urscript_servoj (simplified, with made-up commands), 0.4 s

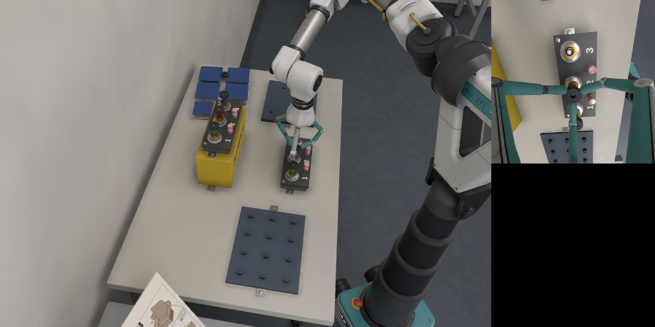R joints 52 97 -83 129 -107 63 100, 246 -383 57, 1 0 -100, -43 90 0, 24, tips 0 -18 167, 16 10 167, -16 9 167. Torso joints 475. Base. Camera 743 461 1063, -25 -63 -74, -94 35 2
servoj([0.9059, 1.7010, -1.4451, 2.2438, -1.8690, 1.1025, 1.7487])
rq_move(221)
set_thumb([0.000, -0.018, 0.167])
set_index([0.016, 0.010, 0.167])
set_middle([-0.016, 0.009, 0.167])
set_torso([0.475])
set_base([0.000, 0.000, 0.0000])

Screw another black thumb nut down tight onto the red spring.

servoj([0.9037, 1.6986, -1.4399, 2.2373, -1.8608, 1.1057, 2.7936])
rq_move(242)
set_thumb([0.000, -0.010, 0.163])
set_index([0.005, 0.004, 0.161])
set_middle([-0.005, 0.002, 0.161])
